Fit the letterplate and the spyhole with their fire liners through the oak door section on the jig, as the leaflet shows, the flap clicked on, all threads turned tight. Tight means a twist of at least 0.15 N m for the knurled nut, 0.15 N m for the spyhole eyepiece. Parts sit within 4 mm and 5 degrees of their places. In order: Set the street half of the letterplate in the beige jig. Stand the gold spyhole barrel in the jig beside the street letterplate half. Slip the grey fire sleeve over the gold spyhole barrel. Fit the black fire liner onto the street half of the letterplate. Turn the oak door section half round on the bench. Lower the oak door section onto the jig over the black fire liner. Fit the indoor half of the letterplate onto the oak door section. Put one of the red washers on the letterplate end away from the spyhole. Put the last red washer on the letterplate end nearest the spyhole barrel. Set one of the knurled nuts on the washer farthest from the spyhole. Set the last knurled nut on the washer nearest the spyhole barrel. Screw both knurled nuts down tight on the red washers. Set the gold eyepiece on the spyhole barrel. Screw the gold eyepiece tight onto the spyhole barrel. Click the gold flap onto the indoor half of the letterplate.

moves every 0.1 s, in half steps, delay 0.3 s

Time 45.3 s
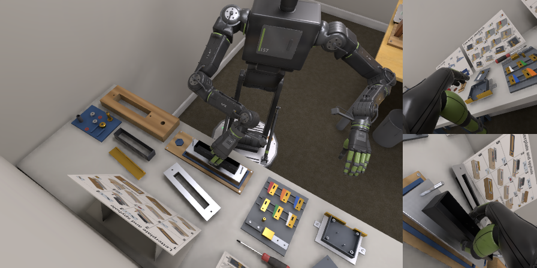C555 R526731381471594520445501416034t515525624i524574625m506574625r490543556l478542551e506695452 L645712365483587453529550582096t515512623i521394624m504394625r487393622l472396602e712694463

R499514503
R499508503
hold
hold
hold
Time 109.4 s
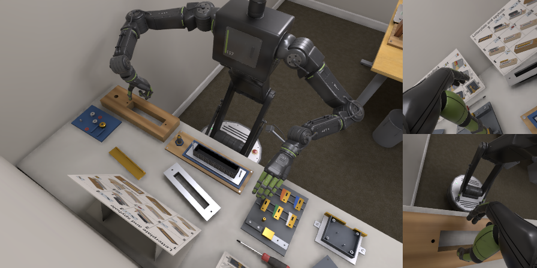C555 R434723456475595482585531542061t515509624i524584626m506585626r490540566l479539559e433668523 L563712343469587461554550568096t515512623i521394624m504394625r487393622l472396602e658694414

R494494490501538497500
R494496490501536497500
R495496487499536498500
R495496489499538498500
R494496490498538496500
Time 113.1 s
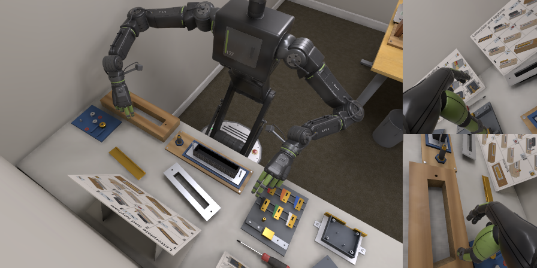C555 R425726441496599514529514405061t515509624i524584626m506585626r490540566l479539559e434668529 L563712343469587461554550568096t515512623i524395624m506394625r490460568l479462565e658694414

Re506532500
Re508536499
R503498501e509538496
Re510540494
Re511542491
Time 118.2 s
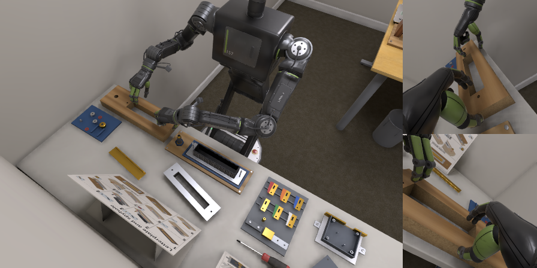C555 R433733463484595474449469420047t515518624i524580625m506580624r490540565l479539559e486717560 L469732428483598511582520446055t516486625i523416625m506416625r490460565l478461559e570702402

R502514499t499489501 L504516498
Rt500496500
Rt501500500
Rt501502500
Rt500506500i500495500m500495500 Lt500495500i500505500m500505500
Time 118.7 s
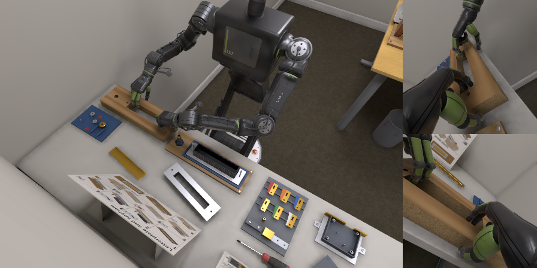C555 R433739463483595474448469420056t514510624i523581625m506581625r490540566l479539560e488718560 L469739429483598512581520445060t515491625i524415625m506415625r490460566l478461560e570704404

hold
Rt500505500i500495500m500495500 Lt500495500i500505500m500505500
Rt500504500i500495500m500495500 Lt500496500i500505500m500505500
Rt500504500m500495500 Lt500496500i500505500m500505500
Rt500504500i500496500m501500500 Lt500496500i500505500m500505500
Rt500506499i500498500m500497499 Lt500493499m500503499r500500499l501500499
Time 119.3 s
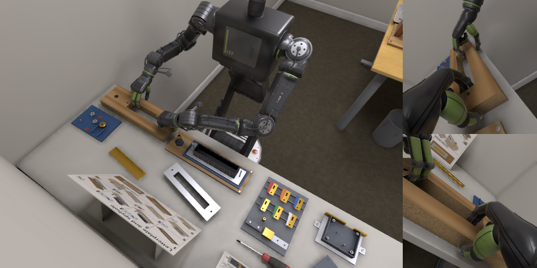C555 R433739463483595474448469420045t515516624i523577625m506576625r490540566l479539560e488718560 L469739429483598512581520445051t515486625i524420625m506420625r490460566l478461560e570704404

Rt502521495i499490498m500489496r500500498l500500498 Lt501477495i499511498m500510497r500500497l501500497
Rt503535489i498483496m499482494r500500497 Lt503463489i498518496m500517494
Rt504538486i498480495m499480493r500500497l501500497 Lt504460487i498520495m499519494r500500497l501500497
R504494500t504539485i498479494m499479492r500500497 L503496501t504459486i498523494m499521493r500500497l501500497
R502488499m499478492r500500497l501501498 L503490501r500500497
R502480499r500500497l501500498 L503482501r500500497l500500498
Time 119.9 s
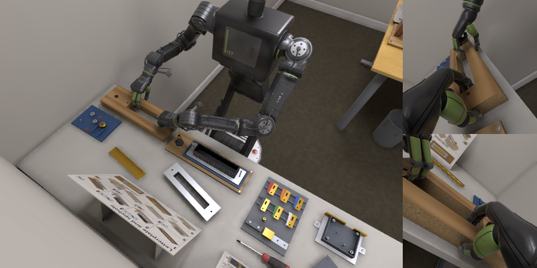C555 R433739463483595474448469420037t515521624i523573625m506573625r490540564l478539558e488718560 L469739429483598511581520445044t515482624i524424626m506424625r490460564l479461558e570704404

R503468501m499479492r500500497l500500498 L503470501r500500497l500500498
R503460501 L503464501
R502456499r500501497l500500498 L503462501r499499498l500499498
R503456501497502503500 L503464501502500504500
R504468500 L504476500
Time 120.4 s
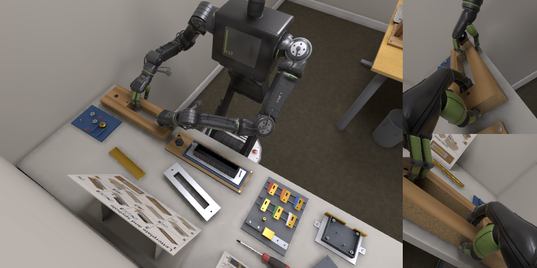C555 R433737463484596475448471420037t515521624i523572625m506572626r490540560l479540554e487717560 L469736429484598511581520445043t515482624i524424626m506424625r491460559l479461554e570703403

Rr499501499l500501499 Lr500499499l500499499
hold
R503490501
R503488501r500502499l500501499 L503492503r500498499l500499499
R503472501497500503500 L503476503502500504500
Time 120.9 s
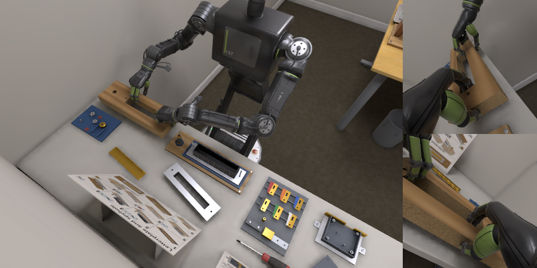C555 R433730463483595475448470420037t515521624i523572625m506572626r490542557l478540552e484717559 L469730428483598511581520445043t515482624i524424625m506424625r490459557l478459551e569701401

R503452501 L503458501
R503436501 L503442501
R503430501 L503436501503500503500
R503438501 L503442503
R504450500 L505456502
R505470502 L505474502
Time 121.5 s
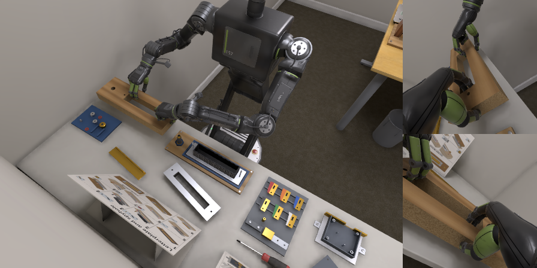C555 R433723463483595475448469420037t515521624i523572625m506572626r490543556l478541551e480715559 L469723428483598511581520445043t515482624i524424625m506424625r490457556l478458551e568699400

R504484500497500503500
L503496501
hold
R503492501
hold
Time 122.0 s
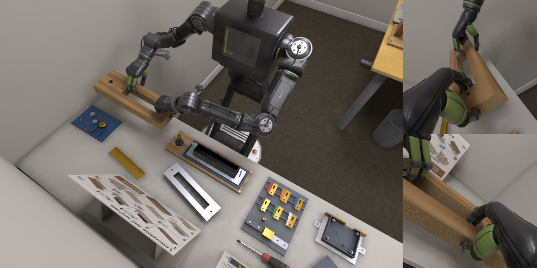C555 R433714463483595475449469420037t514521624i523572625m506572626r490543556l478541551e474712558 L469714429483598512581521446043t515482624i524424625m506424625r490457556l478458551e567695398

B499503500
B497512500
B494525501
B491538502
B489548502
B487555502
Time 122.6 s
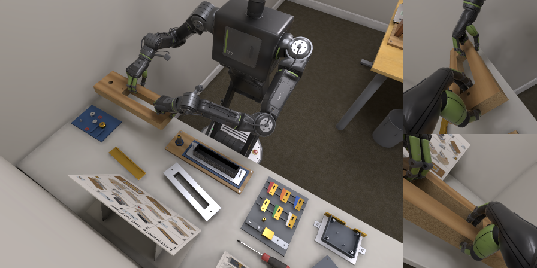C555 R434714463483595474448469420037t514521624i523572625m506572626r490543556l478541551e476712557 L470714428483598512581521446043t515482624i524424625m506424625r490457556l478458551e569695397

B485560502
B485561503
B486558502
B488552502
B489544502
